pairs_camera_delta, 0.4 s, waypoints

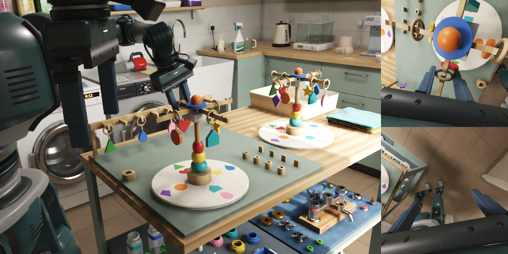R -117 -10 441, 5 94 34, -6 34 -94, 110. L -24 -62 1006, 28 83 49, -75 50 -42, 37. Base. Camera 1372, -5 -94 -34

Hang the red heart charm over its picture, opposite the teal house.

R: position x=+0 y=+0 z=+0 | L: position x=+0 y=+0 z=+0 grip=+15 | base forward=+0 left=+0 turn_left=+0.0
